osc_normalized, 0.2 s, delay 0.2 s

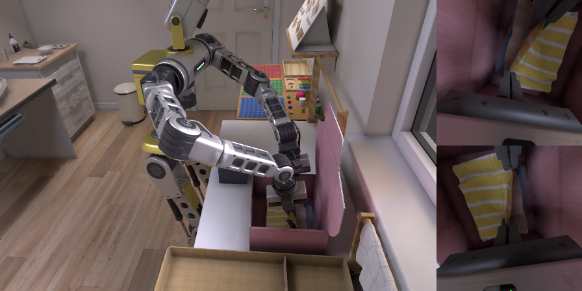R 489 -306 82, 19 19 -96, 96 16 22, 3. L 495 -198 81, 26 -21 -94, -96 -16 -22, 2. Base. Camera 517 -1031 810, -27 79 -55, 96 29 -6

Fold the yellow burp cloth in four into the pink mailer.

[0.020, 0.000, -0.001, 0.000, 0.000, 0.000, 0.74, 0.006, 0.004, 0.002, -0.009, 0.001, 0.009, 0.78, 0.000, 0.000, 0.000]
